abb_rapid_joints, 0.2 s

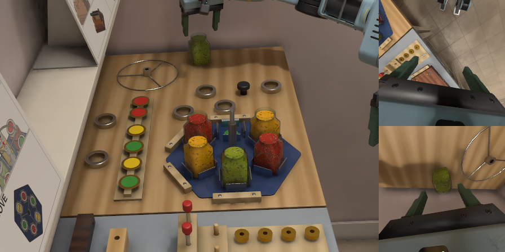R joints -38 65 92 78 59 -106 70, 145 -826 117, -12 -25 -96, 91 -42 0, 76. L joints 143 7 -85 88 -66 98 -96, 431 -32 252, 0 0 -100, 0 100 0, 110. Torso joints 390. Base. Camera 1119 285 805, -52 -64 -57, -74 66 -6
T_ROB_R: MoveAbsJ [-38.0,65.3,91.6,78.1,58.6,-105.8,70.5], vmax, fine, tool0;
T_ROB_R: g_MoveTo 76.0;
T_ROB_L: MoveAbsJ [142.8,7.5,-85.0,88.1,-65.7,98.4,-96.4], vmax, fine, tool0;
T_ROB_L: g_MoveTo 110.0;
Set_torso [390.2];
Set_base [0.0,0.0,0.0];

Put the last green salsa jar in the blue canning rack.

T_ROB_R: MoveAbsJ [-39.8,64.9,90.4,77.3,60.0,-102.8,70.7], vmax, fine, tool0;
T_ROB_L: MoveAbsJ [143.1,7.4,-84.9,87.9,-65.6,98.6,-96.4], vmax, fine, tool0;
Set_torso [388.4];
Set_base [-0.1,0.0,0.0];
